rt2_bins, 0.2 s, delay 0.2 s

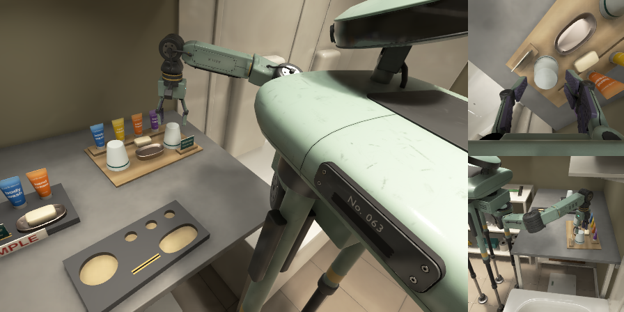R 708 184 953, -1 0 -100, 39 92 0, 68. Base. Camera -92 371 1408, 70 -41 -58, -40 -90 14

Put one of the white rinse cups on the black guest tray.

0 129 128 117 128 128 128 109 128 128 128
